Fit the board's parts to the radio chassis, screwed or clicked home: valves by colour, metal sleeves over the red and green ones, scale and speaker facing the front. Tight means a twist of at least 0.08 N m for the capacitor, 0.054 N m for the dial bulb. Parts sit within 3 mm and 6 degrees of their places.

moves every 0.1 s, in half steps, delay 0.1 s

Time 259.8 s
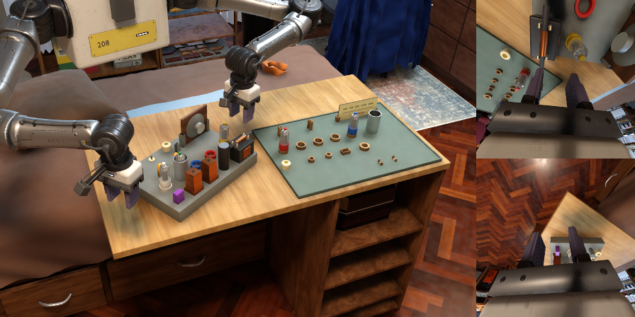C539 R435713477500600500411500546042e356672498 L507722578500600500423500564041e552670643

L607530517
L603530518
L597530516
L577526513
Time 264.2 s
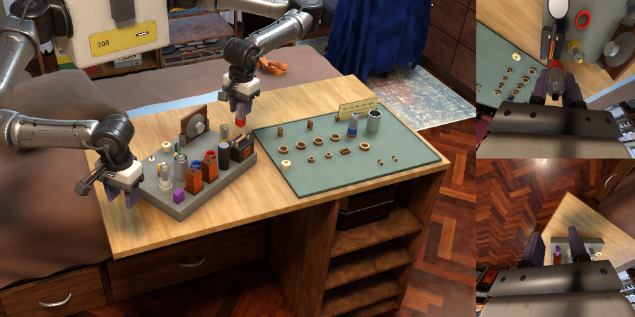C539 R435713477500600500411500546042e356672498 L501712570500600500422500563027e551666634

L416552471
L439576480
L467574490
L486556497
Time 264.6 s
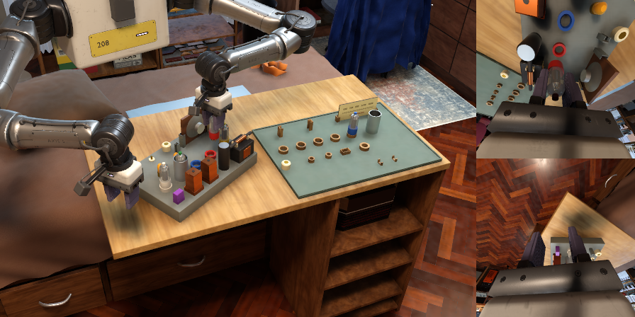C539 R435713477500600500411500546042e356672498 L483722564500600500422500563027e544674618

L498530498
hold
hold
hold
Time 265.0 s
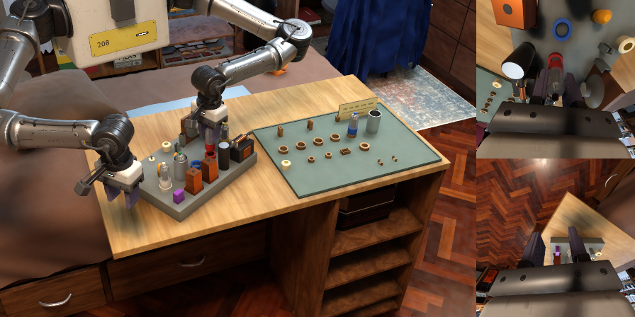C539 R435713477500600500411500546042e356672498 L481730563500600500422500563027e543679617

hold
hold
L502500502
hold
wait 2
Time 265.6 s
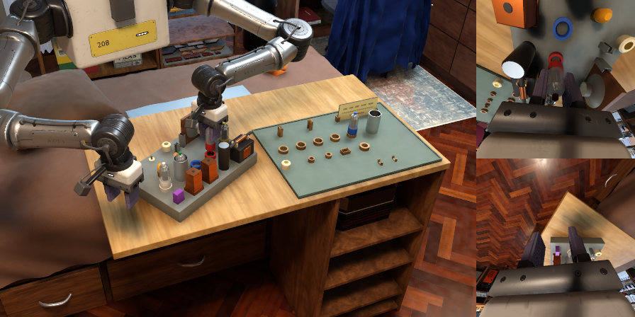C539 R435713477500600500411500546042e356672498 L482730563500600500423500563027e543679617

L500508500
L500518500498500500500
L500524500
L500522500
L500520500e498504498
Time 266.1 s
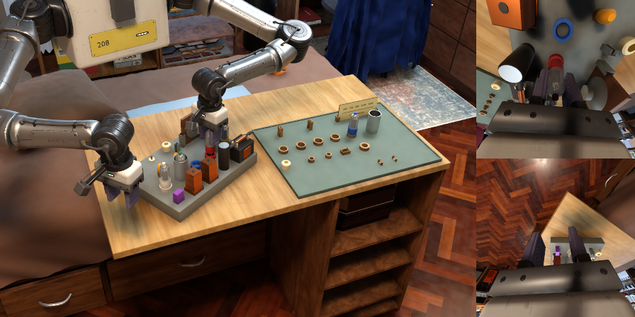C539 R435713477500600500411500546042e356672498 L481732563500600499423501563027e543680618

L500524500
L500528500
L500530500500500498500
L500526502
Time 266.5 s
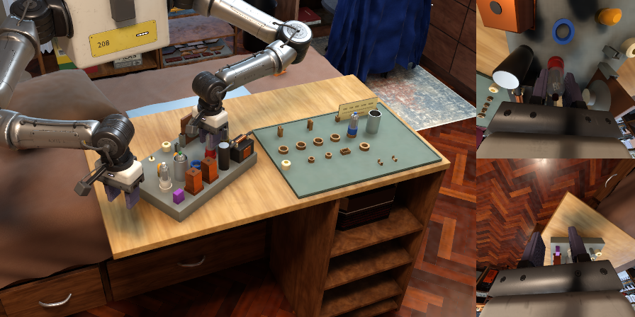C539 R435713477500600500411500546042e356672498 L481735563500600499423500563027e542681618

hold
hold
hold
L500514500
L500506500500500498511
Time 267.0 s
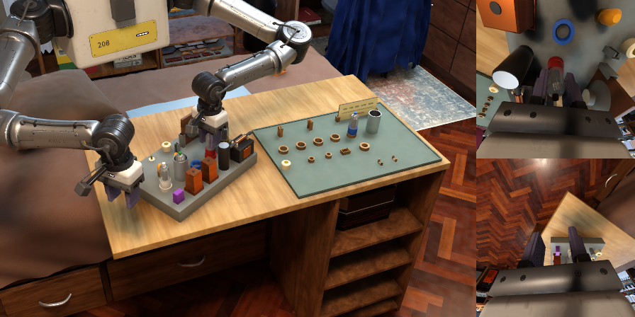C539 R435713477500600500411500546042e356672498 L481735563500600499423501563027e542681618

L500504500
hold
hold
L500500500500500500500
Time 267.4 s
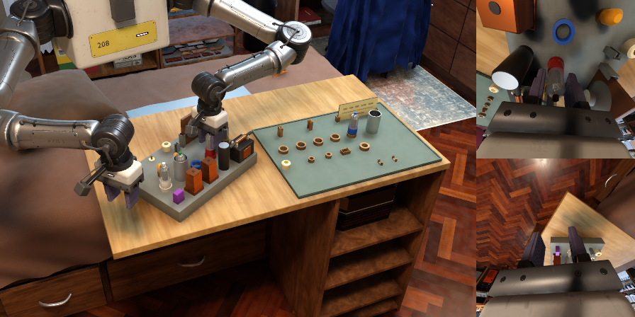C539 R435713477500600500411500546042e356672498 L481735563500600499423501563038e542681618

hold
hold
hold
L500478500
L500452500500500500503
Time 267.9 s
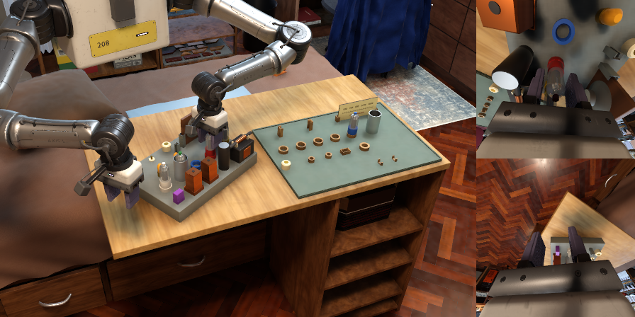C539 R435713477500600500411500546042e356672498 L481735563500600499423501563038e542681618

L506424500
L516414501
L540434500
L566470500502500500500
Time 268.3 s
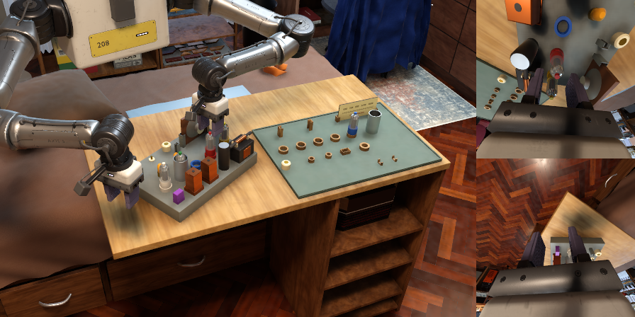C539 R435713477500600500411500546042e356672498 L483722563500600499423501563041e544674618

L588508501
L598530500
L602542500e518498561
L604544502
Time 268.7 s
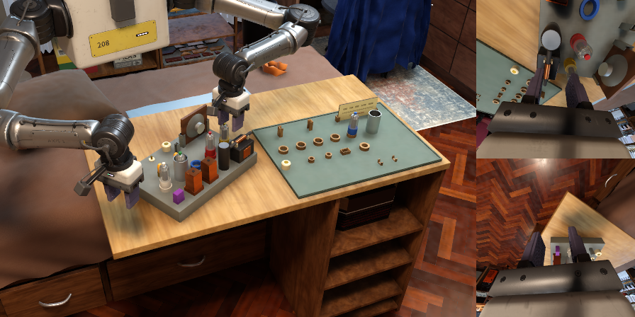C539 R435713477500600500411500546042e356672498 L499720563500600500423500563041e549671628

L604542500
L602542500
L600544500
L596552500
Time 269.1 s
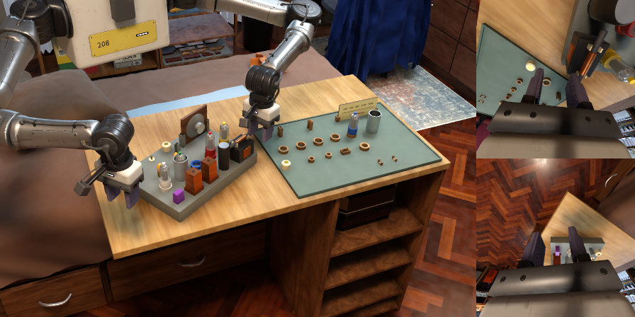C539 R435713477500600500411500546042e356672498 L520729563500600500423500563041e551672638

L580568501
L558580500
L530572500500500500500
L512554499e493518490
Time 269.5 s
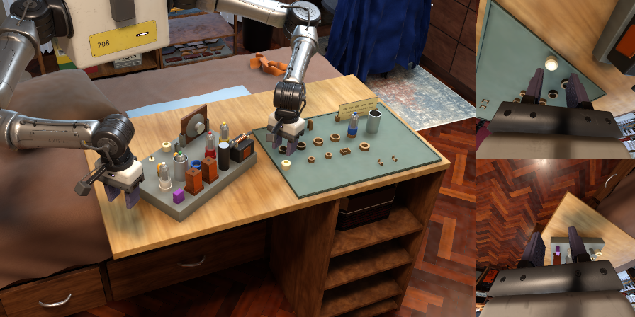C539 R435713477500600500411500546042e356672498 L537742563500600500423500563041e550676641

L502528498e498506492
hold
L500500500
hold
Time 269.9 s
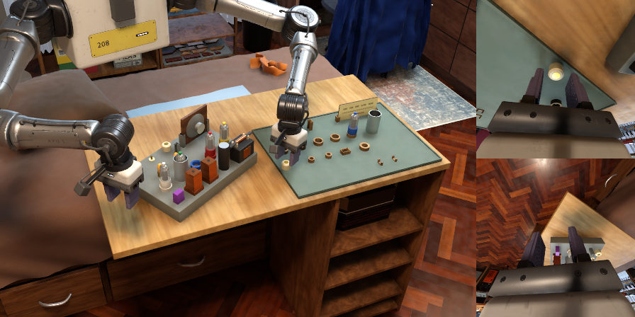C539 R435713477500600500411500546042e356672498 L539750563500600500423500563041e550678640

hold
hold
L498500498
hold
hold
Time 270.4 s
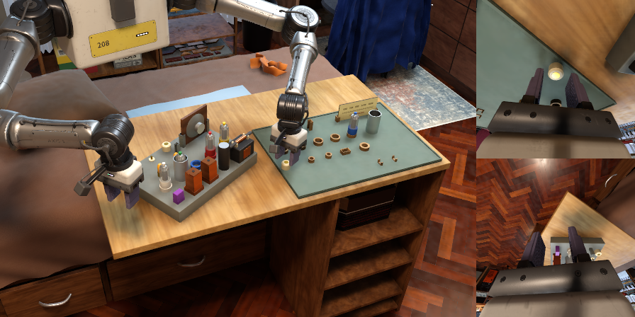C539 R435713477500600500411500546042e356672498 L539750563500600500423500563041e550678640

hold
L500514500
L500528498
L498532500
L498524500
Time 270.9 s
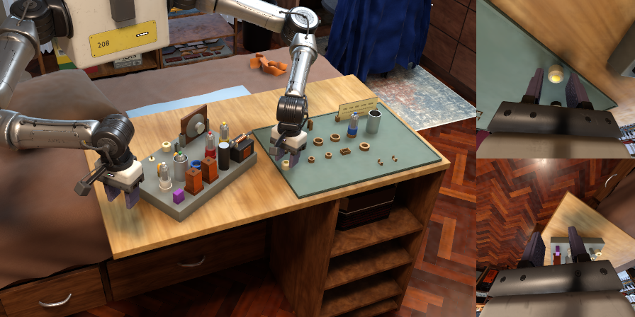C539 R435713477500600500411500546042e356672498 L539752563500600500423500563041e549680639

L502514500
hold
L500500500
L500500500500500500460
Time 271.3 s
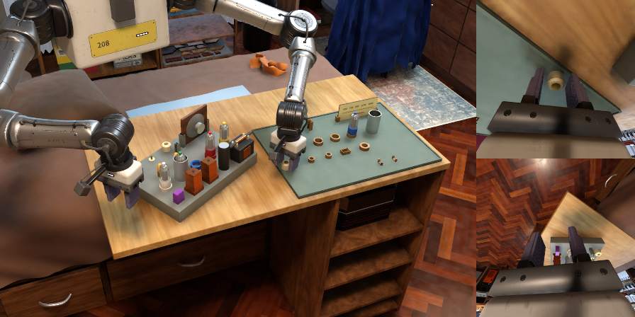C539 R435713477500600500411500546042e356672498 L539756562500600500423500563041e549681639

hold
L500500500
hold
hold
hold
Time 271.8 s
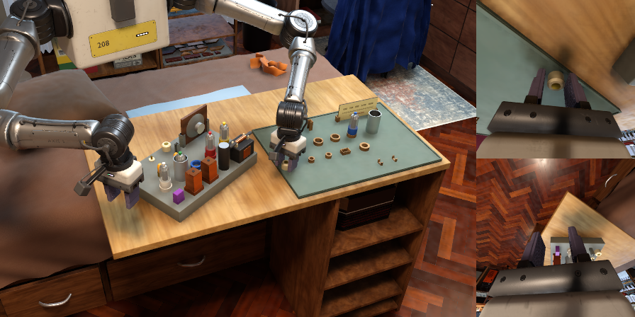C539 R435713477500600500411500546042e356672498 L538756562500600500423500563031e549681639

hold
hold
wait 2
L500476500
L500448500
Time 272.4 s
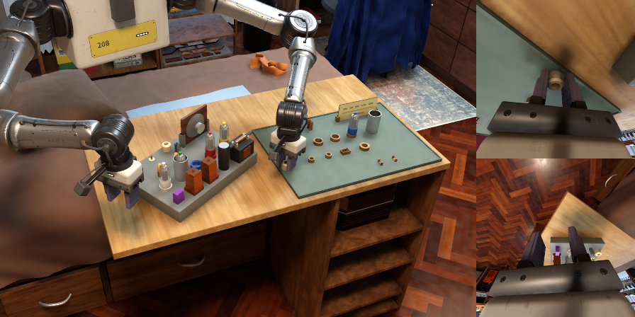C539 R435713477500600500411500546042e356672498 L538756563500600500423500563027e549681639

L502414500
L496398500
L480390499e513448509
L458398497
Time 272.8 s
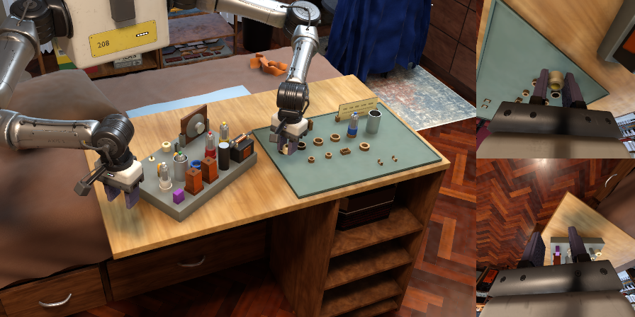C539 R435713477500600500411500546042e356672498 L538738563500600499423501563027e551675641

L430420496
L406446496
L389472495
L383486493
